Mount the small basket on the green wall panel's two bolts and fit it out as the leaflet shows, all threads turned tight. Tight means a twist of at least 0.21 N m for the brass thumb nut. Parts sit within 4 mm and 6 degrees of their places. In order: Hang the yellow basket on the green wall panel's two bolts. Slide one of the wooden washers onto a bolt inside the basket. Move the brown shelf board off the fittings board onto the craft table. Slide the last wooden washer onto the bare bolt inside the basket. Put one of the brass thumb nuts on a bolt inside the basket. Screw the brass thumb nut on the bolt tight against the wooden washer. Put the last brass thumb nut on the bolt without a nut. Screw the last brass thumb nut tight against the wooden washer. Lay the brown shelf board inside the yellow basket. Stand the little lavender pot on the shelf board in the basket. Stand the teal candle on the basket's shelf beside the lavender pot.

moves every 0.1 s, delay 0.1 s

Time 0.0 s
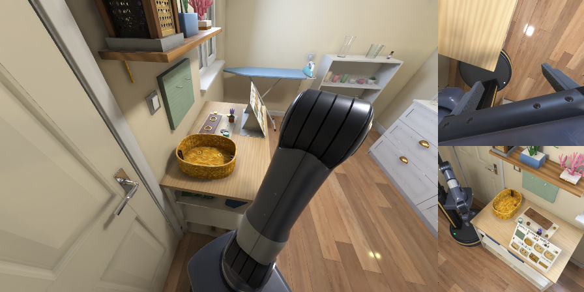C543 R585629351500600499589500545110e540528294 E473543

hold
E491501
E468505
E436510
E403515
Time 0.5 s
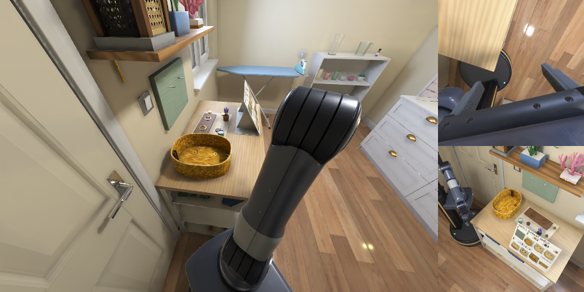C543 R576629357500600499586500551110e535528297 E469543

E378518
E364520
E362521
E375519
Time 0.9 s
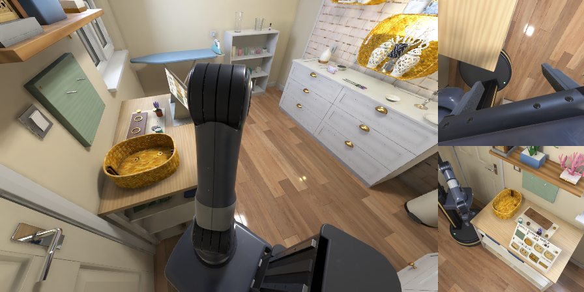C547 R514627378500600499556500583110e503527306 E444547

E400515
E435510
hold
hold
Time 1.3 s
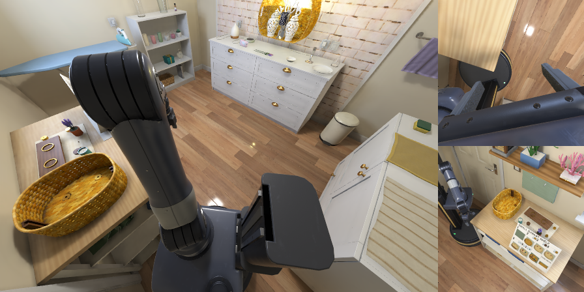C551 R443626368500600500510500599110e467525298 E416551

hold
hold
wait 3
E509499
E532496
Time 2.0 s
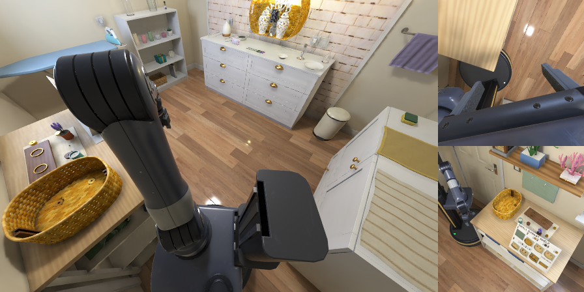C552 R439626366500600500508500600110e465525298 E414552

E564492
E596488
E624484
E643482
